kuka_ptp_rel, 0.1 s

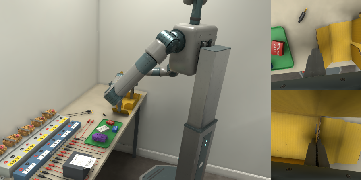R joints 38 10 -50 66 34 -86 11, 620 -93 18, 0 0 -100, 46 -89 0, 2. L joints 24 37 -53 109 40 -93 82, 451 218 61, 0 1 -100, 48 -88 -1, 0. Torso joints 934. Base. Camera -668 1284 860, 62 -69 -38, -72 -69 7

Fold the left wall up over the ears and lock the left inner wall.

R: PTP_REL {A1 -0.02, A2 0.01, A3 0.00, A4 0.06, A5 -0.01, A6 -0.02, A7 0.03}
R: GRIP(0.3)
L: PTP_REL {A1 0.25, A2 -1.13, A3 -0.35, A4 -1.37, A5 -0.55, A6 0.30, A7 -0.16}
L: GRIP(0.5)
